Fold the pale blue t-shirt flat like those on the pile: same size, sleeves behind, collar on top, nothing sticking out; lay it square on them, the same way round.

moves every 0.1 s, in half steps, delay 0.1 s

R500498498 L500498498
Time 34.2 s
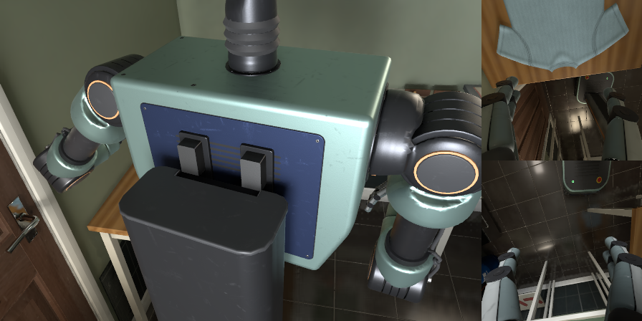C537 R597675424500600500408500540126t500425646i512574647m488574647e567642354 L440677479500600500592500460126t500575645i512426647m488426647e398618411

B501499502
B502495505
B504490511
L504496496 B506485517
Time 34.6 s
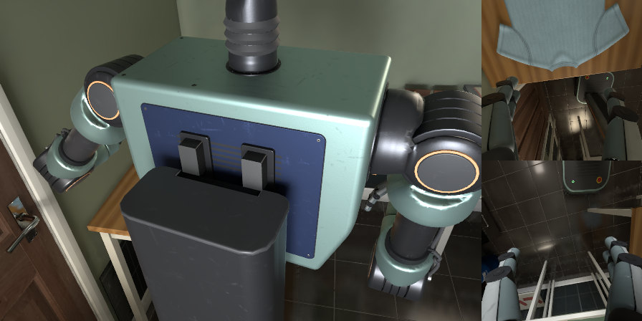C537 R597674425500600500408500539126t500425646i512574647m488574647e568642355 L440677479500600500592500461126t500575645i512426647m488426647e399618411

B508480524
B511475529
B513470535
B515466540
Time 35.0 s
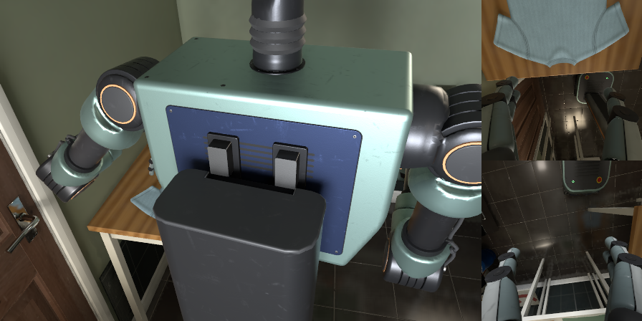C537 R602674432500600500405500531126t500425646i512574647m488574647e579642361 L441676473500600500595500469126t500575645i512426647m488426647e406618402

B517461546
B519458550
B521454556
B523450561
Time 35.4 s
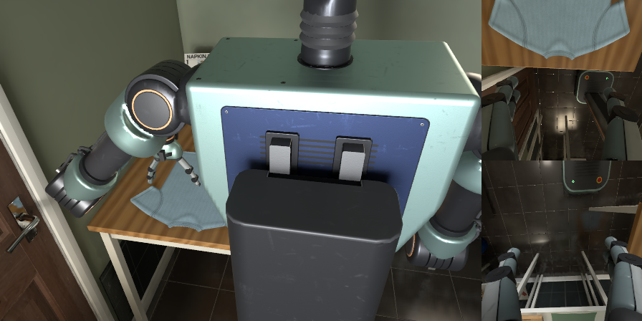C537 R607674445500600500402500520126t500425646i512574647m488574647e591642369 L442676465500600500598500481126t500575645i512426647m488426647e414618392

B525446564
R502500498 B527442569
B529441571
B530438575
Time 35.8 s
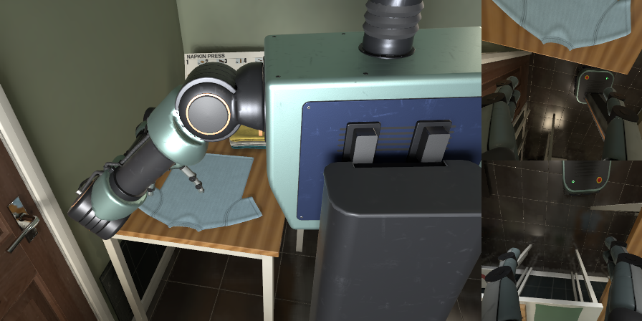C537 R612675464500600500400500501126t500425646i512574647m488574647e609642386 L446676454500600500600500499126t500575645i512426647m488426647e431618377

B531435578
B532434580
B533433581
B534430584
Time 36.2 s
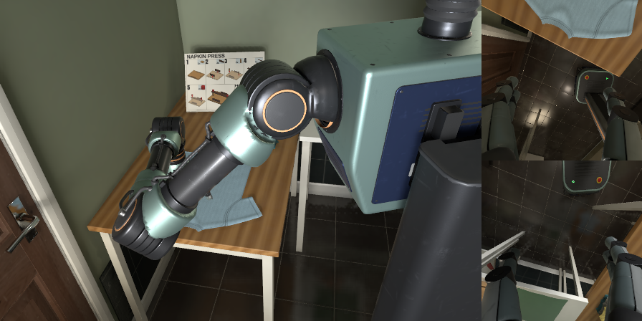C537 R612675492500600500403500476126t500425646i512574647m488574647e630642419 L454676440500600500597500524126t500575645i512426647m488426647e462618361

B535429586
B535429587
B535430585
B535428587
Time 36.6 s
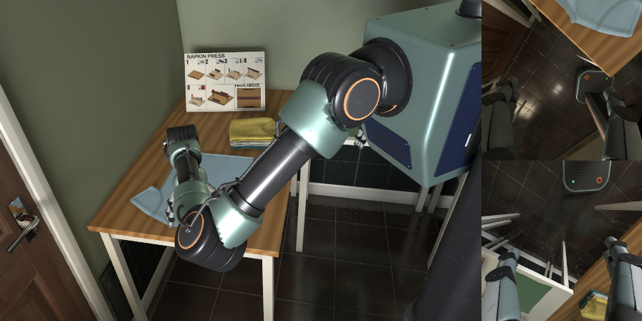C537 R607675515500600500410500456126t500425646i512574647m488574647e639642443 L464676430500600500590500544126t500575645i512426647m488426647e484618356

B535429586
B534431584
B534431584
B533432583
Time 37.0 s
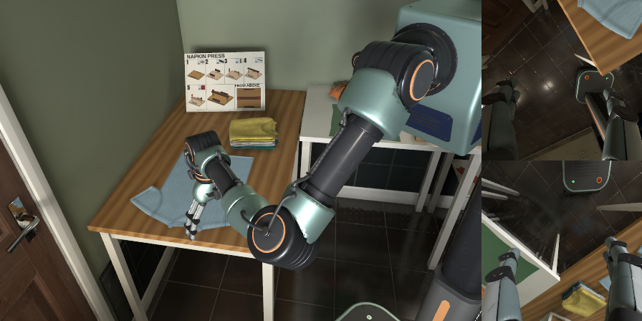C537 R596675539500600500424500435126t500425646i512574647m488574647e644642477 L477676422500600500576500565126t500575645i512426647m488426647e515618355

B532434579
B532435578
B529439574
B528440573
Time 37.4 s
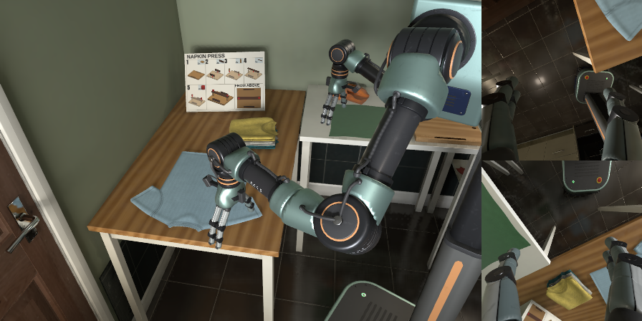C537 R578675560500600500443500418126t500425646i512574647m488574647e639642517 L492676417500600500557500582126t500575645i512426647m488426647e550618363

B526444568
B525447563
B523451559
B521454555
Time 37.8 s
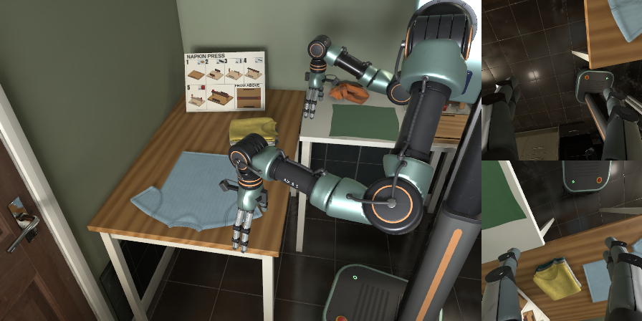C537 R564675571500600500457500410126t500425646i512574647m488574647e633642536 L503676416500600500543500590126t500575645i512426647m488426647e566618370

B519458550
B517462544
B515466541
B512471535
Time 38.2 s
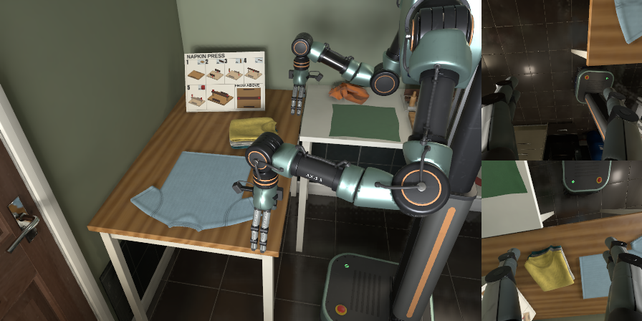C537 R550675579500600500470500405126t500425646i512574647m488574647e623642554 L511676417500600500530500595126t500575645i512426647m488426647e582618381

B510476529
B509480523
B506486517
B504491511
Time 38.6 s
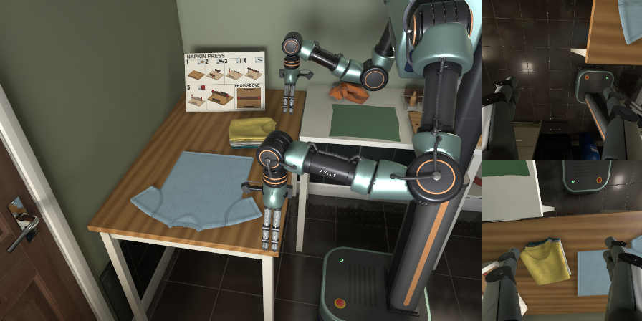C537 R542675582500600500477500403126t500425646i512574647m488574647e616642564 L516676418500600500522500597126t500575645i512426647m488426647e590618388

B502495506
hold
hold
hold
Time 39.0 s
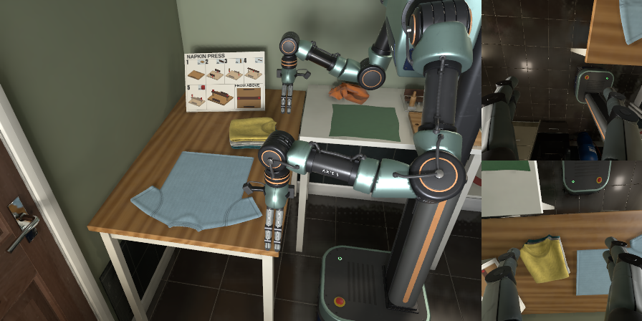C537 R541675582500600500479500402126t500425646i512574647m488574647e614642566 L517676417500600500521500598126t500575645i512426647m488426647e592618390

hold
hold
hold
B504500500
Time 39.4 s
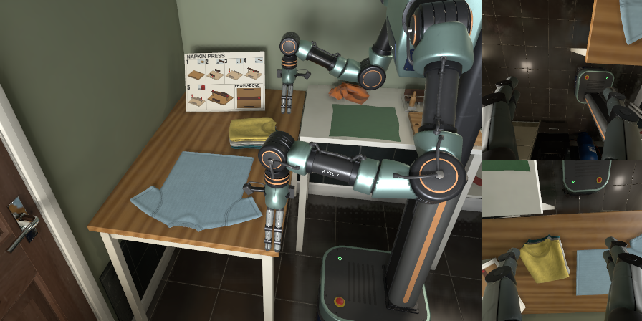C537 R541675582500600500479500402126t500425646i512574647m488574647e614642566 L517676417500600500521500598126t500575645i512426647m488426647e592618390

B512500500
B523499500
B533499500
B544498501
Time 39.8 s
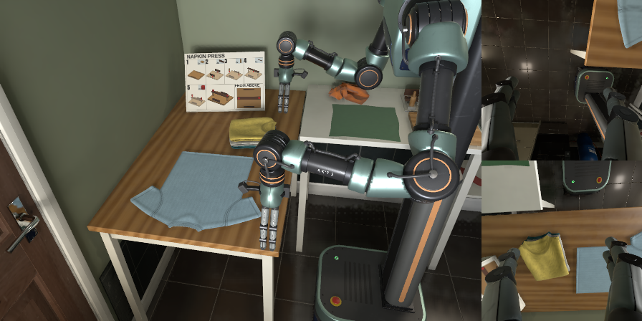C537 R536674583499600500479500402126t500425646i512574647m488574647e610642567 L513676418500600500521500598126t500575645i512426647m488426647e588618391

B551498501
B558498500
B562498500
B566498500
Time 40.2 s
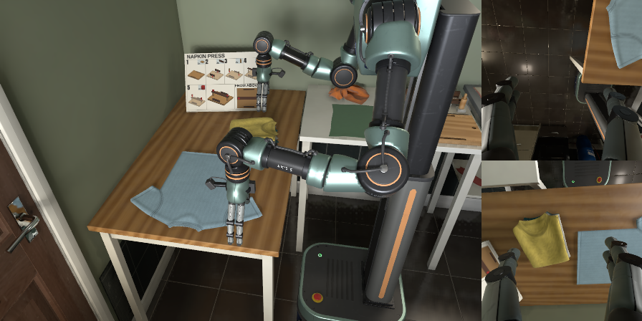C537 R514675589500600500479500402126t500425646i512574647m488574647e591642572 L491676424500600500521500598126t500575645i512426647m488426647e568618396

B567498501
B566498501
B564498501
B560498500
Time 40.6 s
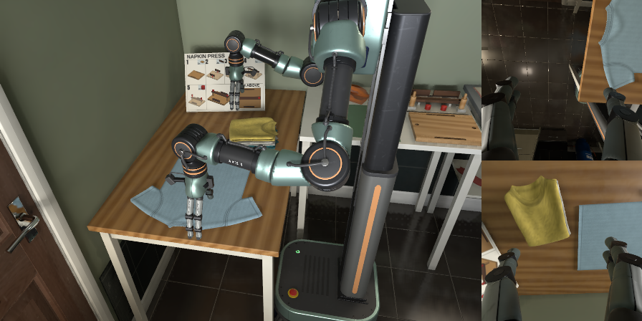C537 R484675596500600500479500402126t500425646i512574647m488574647e558642580 L461677431500600500521500598126t500575645i512426647m488426647e536618403

B555498500
B546498500
B539499500
B529499500
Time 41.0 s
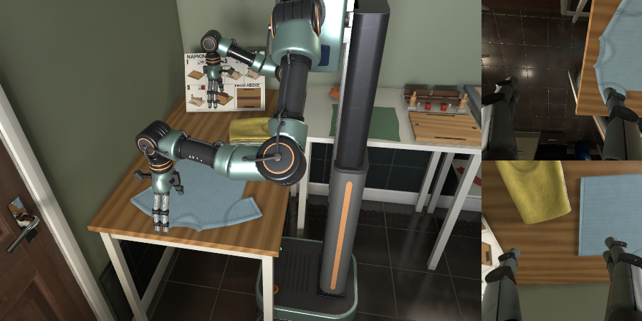C537 R466675600500600500479500402126t500425646i512574647m488574647e543642584 L443677435500600500521500598126t500575645i512426647m488426647e521618407

B519499500
hold
hold
hold
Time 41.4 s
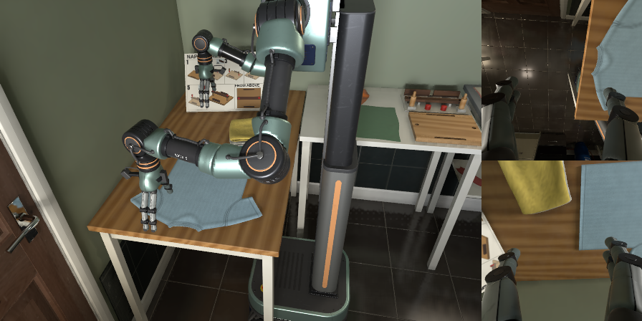C537 R460675602500600500479500402126t500425646i512574647m488574647e534642586 L437677437501600500521500598126t500575645i512426647m488426647e512617409

hold
hold
hold
hold
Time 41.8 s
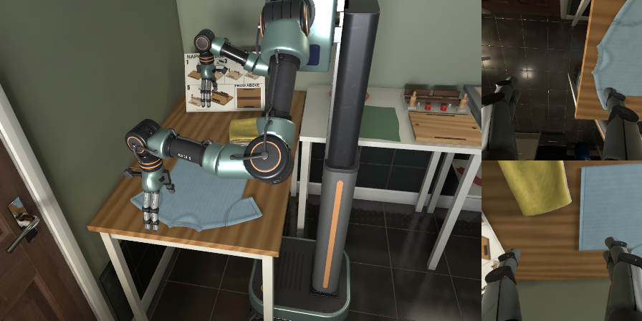C537 R461675602500600500479500402126t500425646i512574647m488574647e534642586 L438676437500600500521500598126t500575645i512426647m488426647e512618409

hold
hold
hold
hold
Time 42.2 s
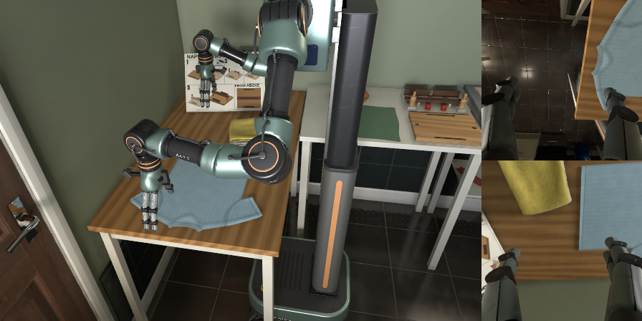C537 R460675602500600500479500402126t500425646i512574647m488574647e534642586 L438676437500600500521500598126t500575645i512426647m488426647e512618409

R504504498500502500500t500508500i500492500m500492500 L507502507500502500500t500492500i500509500m500509500
R506508497498506500500t500512500i500488500m500488500 L511506511500506502500t500488500i500512500m500512500
R511512493498510500500t500511500i500489500m500489500 L518510516502508502500t500489500i500511500m500511500
R515512492498512500500t500509499i500490499m500490499 L524512519502510502500t500491500i500511500m500511500
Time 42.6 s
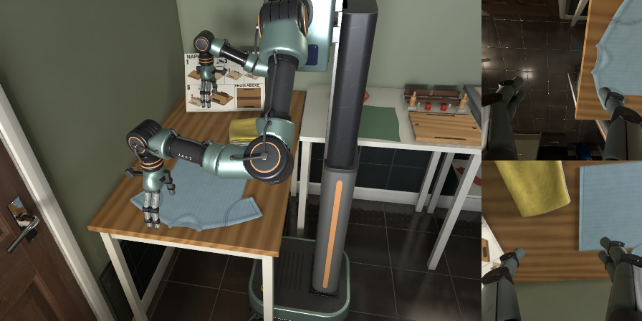C537 R461676601500600500477500403112t500434646i512564647m488564647e535642586 L439678438500600500523500597113t500566646i512436647m488436647e513619410

R517516488498512500500t500507500i500489500m500489500 L528514523502510502500t500493500i500511500m500511500
R517518488496514498500t500506500i500489500m500489500 L530516523502512504500t500494500i500511500m500511500
R518522486496516498500t500506500i500488500m500488500 L531520528502514504500t500494500i500511500m500511500
R520522484496516498500t500507500i500489500m500489500 L533522530502516504500t500494500i500511500m500511500
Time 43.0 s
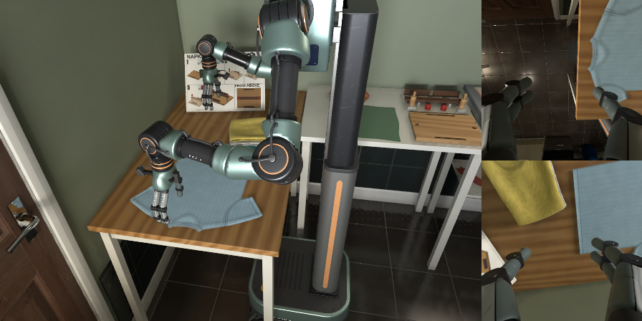C537 R464679598501600498468498405091t500443646i512552647m488552647e538643584 L444681442497600502531499595092t500557646i512448647m488448647e518620410

R522524484496518500500t500507500i500489500m500489500 L535522532502516504500t500493500i500511500m500511500
R522524482496520500500t500508500i500488500m500488500 L539522532502516504500t500492500i500511500m500511500
R524528481496520498500t500508500i500488500m500488500 L540524535502518504500t500491500i500512500m500512500
R524528481496520498500t500509500i500488500m500488500 L540526535504518504500t500491500i500512500m500512500
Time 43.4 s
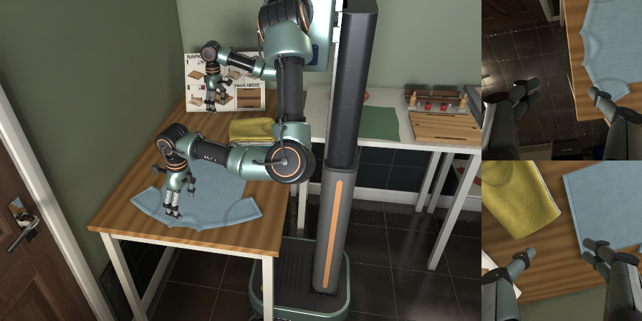C537 R468685594502600495455496411069t500452646i512538647m488538647e542643581 L451686449495600503542499591070t500549646i512461647m488461647e525624414

R526530481496522498500t500509500i500488500m500488500 L542530537504520504500t500491500i500512500m500512500
R524530481494522499500t500510500i500495500m500495500 L544530537502520504500t500491500i500506500m500506500
R526532479494522497500t500512500i500494500m500494500 L546530541501520506500t500489500i500506500m500506500
R528532479496524498500t500512500i500497500m500497500 L546528541503520506500t500488500
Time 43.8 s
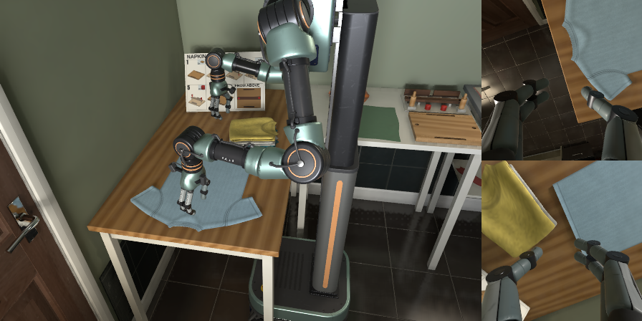C537 R473691590502600491442494419047t500463646i512527647m488527647e548643578 L459693457492600506554499584048t500538646i512473647m488473647e535628421

R529532477496524498500t500502499i500497499m500497499 L546530541503520506500t500495499i500502499m500502499
R529532477494524499500t500510497i500491497m500491497 L546530539503520506500t500493498i500507498m500507498
R527532477494524499500t500503500i500498500m500498500 L548532539504522504500t500495500i500501500m500501500
R529534477494524497500t500510498i500495499m500495499 L548532541502522504500t500494499i500503500m500503500
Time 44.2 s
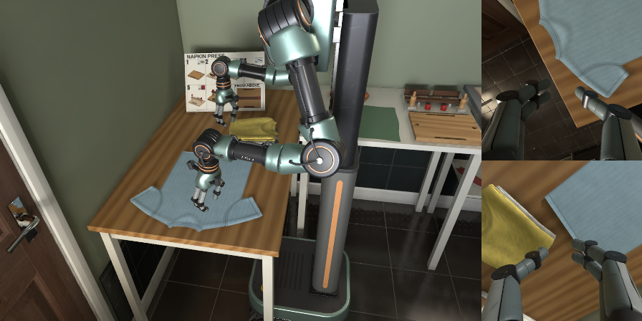C537 R478698585502599487429493430031t500473644i512521645m488521645e553643575 L468699465489599509566500575033t500528645i512478646m488478646e547631431

R527534477494524497500t500500501i500504501m500504501 L546532541501520506500t500489497i500506498m500506498
R526532479496524498500t500500501 L544530541503520506500t500499500i500498500m500498500
R526530479496524498500i500504501m500504501 L544530537504520504500t500502501
R526532479496524498500 L544530537504522504500
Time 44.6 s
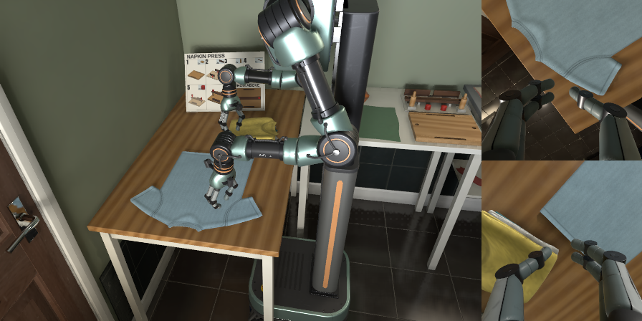C537 R483705580502599484418492444030t500475645i512523646m488523646e559642572 L477706474487598513576502564024t500521644i512480645m488480645e558632443

R526532479496522498500 L542528537501520506500
R524530479496520500500 L542528537502518504500
R522526480494520499500 L538526534504518504500
R522526480494520497500 L537526532504518504500
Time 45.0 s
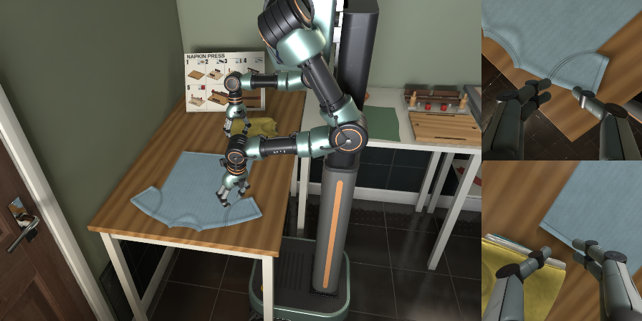C537 R488712576500598481410492458031t500475646i512524647m488524647e564641570 L486712481486598516585503553031t500525645i512476646m488476646e567630454

R520526482496518498500 L535526532502516504500
R520524482496518500500 L533524530502516504500
R520522484496516500500 L531520528502514504500
R518520486498514498500 L529518525502512502500
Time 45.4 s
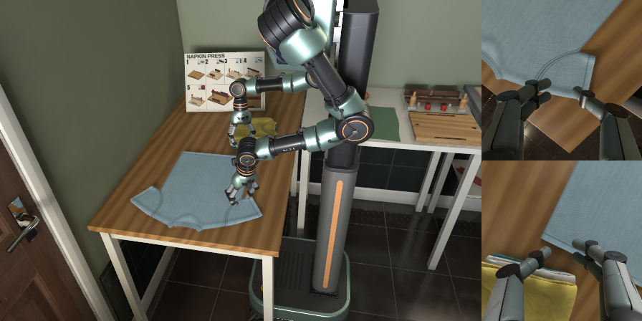C537 R493717572499597478405492470031t500475646i512524647m488524647e568640568 L493717487485597519590505543031t500525645i512476646m488476646e572628462

R515518488498514498500 L526518523502512502500
R511514489498512500500 L520516518502510502500
R509512491498510500500 L519512514502508502500
R509510493498508500500 L515508512502506502500
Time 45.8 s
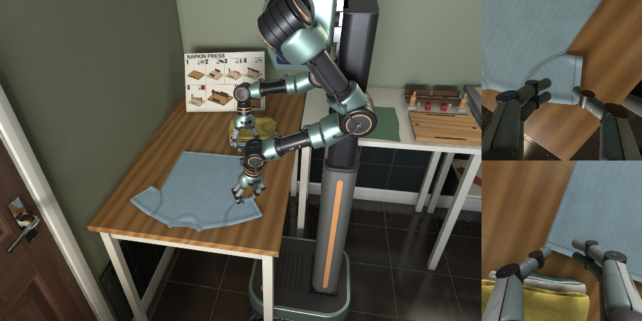C537 R495721570498597476402493479031t500475646i512524647m488524647e570639567 L497721492485597521593506536031t500525645i512476646m488476646e574626468

R507506495 L509506507
L504502504500502500500
R500500500
L498498500
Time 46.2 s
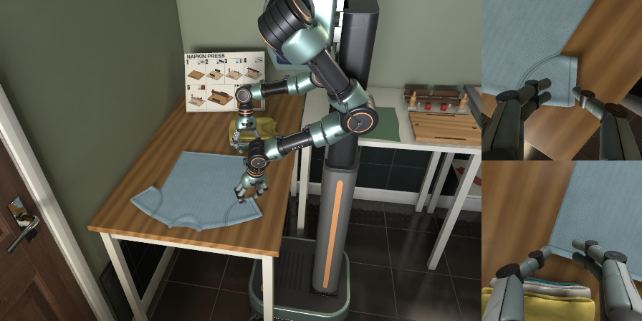C537 R496722569497597476402493482031t500475646i512524647m488524647e571639567 L499722493485596522594507533031t500525645i512476646m488476646e575625469

hold
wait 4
R500500500 L498500500
R498504500 L498504500
R498508500 L498508500
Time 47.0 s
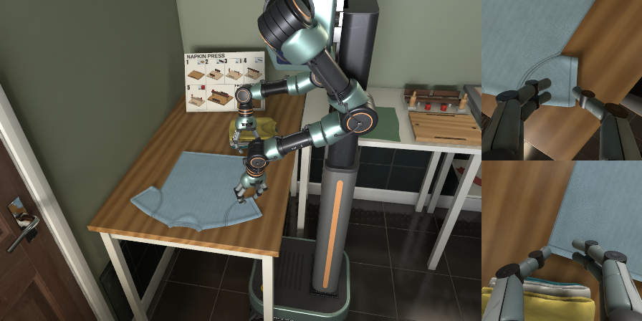C537 R496722569497597476402493482031t500475646i512524647m488524647e571639567 L499722493485596522594507533031t500525645i512476646m488476646e575626469

R498510500 L500510498
R500510500 L500510498
R500508500 L500510500
R500508500 L500508500
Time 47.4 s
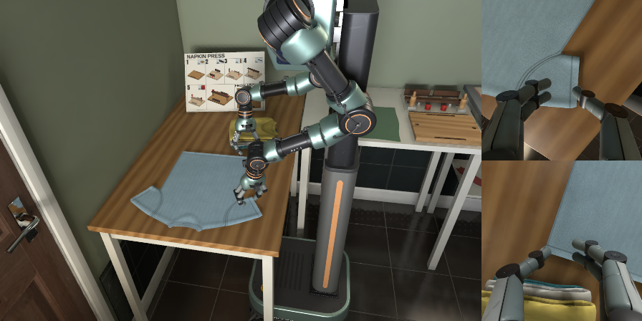C537 R496724569497597476402493482031t500475646i512524647m488524647e570639567 L499724493485596522594507533031t500525645i512476646m488476646e574627468

R498508500 L498508500
R498510500 L498510500
R500508500 L500510500
R500508500 L500508500
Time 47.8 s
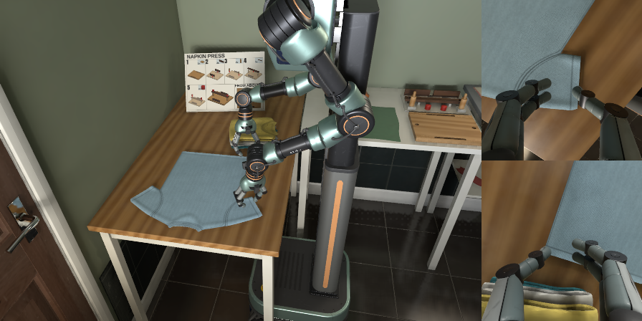C537 R496726569497597476402493482031t500475646i512524647m488524647e569639568 L498726493485596522594507533031t500525645i512476646m488476646e573627468

R502508500 L500508500
R500510500 L500510500
R500510500 L502510500
R500508500 L500508500
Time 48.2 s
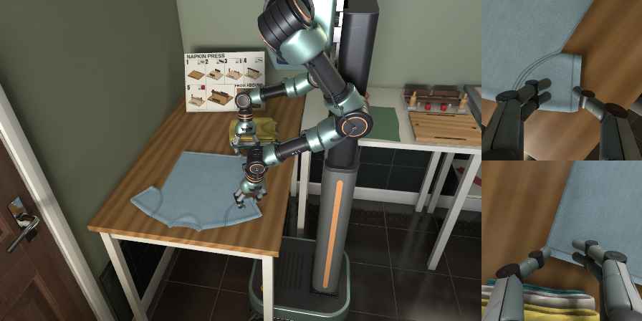C537 R496728569497597476402493482031t500475646i512524647m488524647e569640568 L498728493485596522594507533031t500525645i512476646m488476646e572628468

R502508500 L500508500
R500508500 L500510500
R500508500 L500510500
R500508500 L500508500
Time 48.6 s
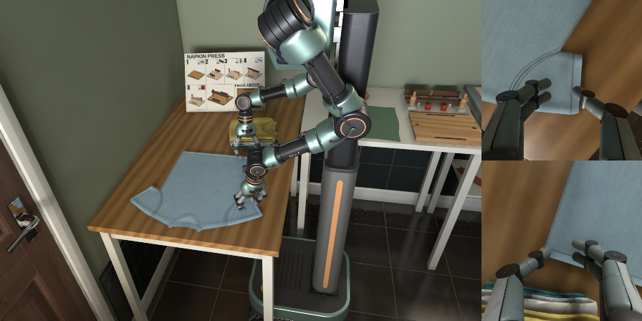C537 R496730569497597476402493482031t500475646i512524647m488524647e568640569 L498730493485596522594507533031t500525645i512476646m488476646e571629468

R500510500 L502508500
R500508500 L502510500
R500508500 L500510500
R500508500 L500508500
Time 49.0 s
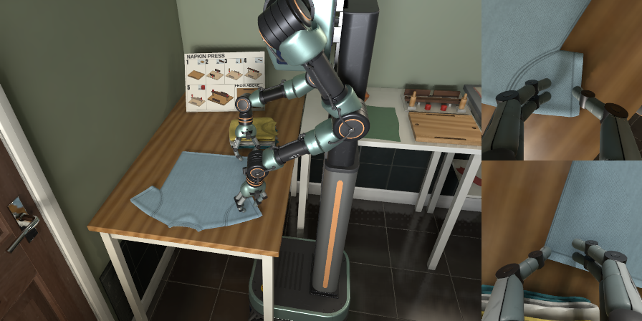C537 R496732569497597476402493482031t500475646i512524647m488524647e567640569 L498732493485596522594507533031t500525645i512476646m488476646e570629467

R500510500 L500508500
L500508500
R500498500 L500498500
hold
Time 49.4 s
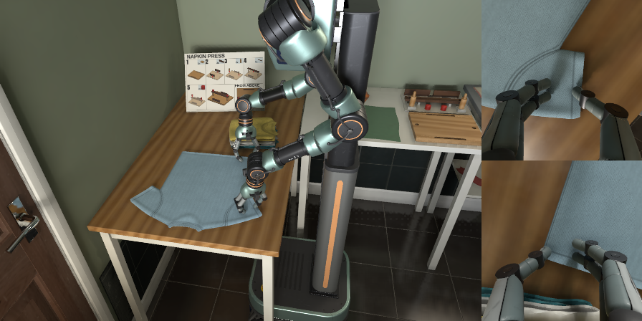C537 R496733569497597476402493482031t500475645i512524647m488524646e566640570 L498733493485596522594507533031t500524645i512476646m488476646e569630467

R500500500 Lt500501501m500500501
L500500500
hold
hold
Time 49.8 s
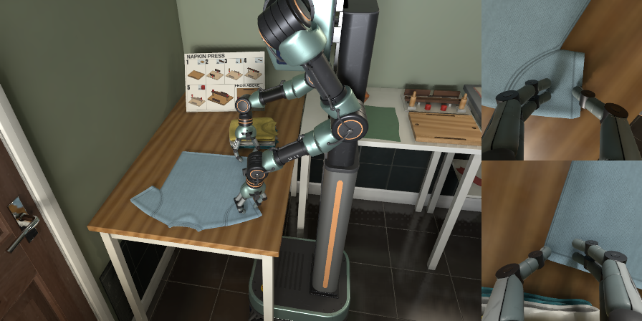C537 R496733569497597476402493482031t500475646i512524647m488524646e567640570 L498733493485596522594507533031t500525646i512476646m488476647e570630467

hold
R500502500 L500502500t500501500
R500502498
R500504498 L500504500m500500499
Rt500499500
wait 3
Rt500504500i500495500m500496500 L498502500t500496500i500504500m500504500
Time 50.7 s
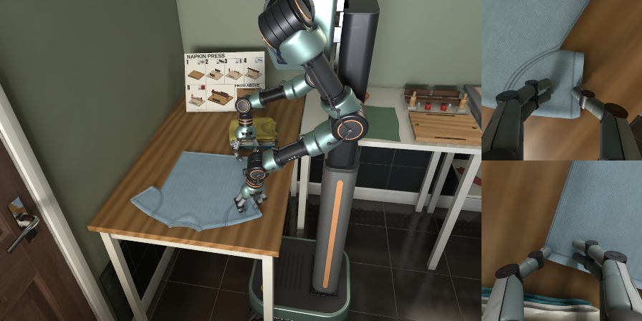C537 R496733569497597476402493482031t500475645i512524647m488524646e566640570 L498733493485596522594507533031t500524645i512476646m488476646e569630467

R498502498 L496502500
R496504498i500495500m500495500 L494504499t500496500i500504500
R494504497t500504500i500495500m500495500 L492504497t500496500i500504500m500504500
R494504497t500504500i500495500m500496500 L492502497t500496501i500504501
